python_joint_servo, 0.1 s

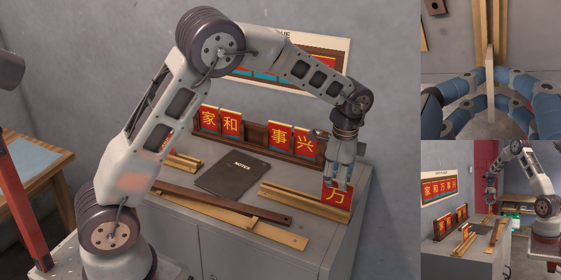R joints 40 31 95 0 54 -40, 713 -375 115, 0 0 -100, 100 0 0, 2, tips 18 -9 145, 18 8 145, -18 9 145, -18 -9 145. Torso joints 435. Base. Camera -154 -545 837, 70 44 -56, 50 -86 -6
arm.servo_j([0.703, 0.543, 1.663, 0.002, 0.935, -0.704])
arm.gripper.move(0.002)
arm.move_thumb(0.018, -0.009, 0.145)
arm.move_index(0.018, 0.008, 0.145)
arm.move_middle(-0.018, 0.009, 0.145)
arm.move_ring(-0.018, -0.009, 0.145)
torso.move(0.435)
base.move(0.000, 0.000, 0.000)

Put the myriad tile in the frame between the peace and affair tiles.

arm.servo_j([0.703, 0.541, 1.662, 0.002, 0.936, -0.704])
arm.gripper.move(0.000)
arm.move_thumb(0.018, 0.017, 0.129)
arm.move_index(0.018, -0.029, 0.119)
arm.move_middle(-0.018, -0.027, 0.121)
arm.move_ring(-0.018, 0.027, 0.120)
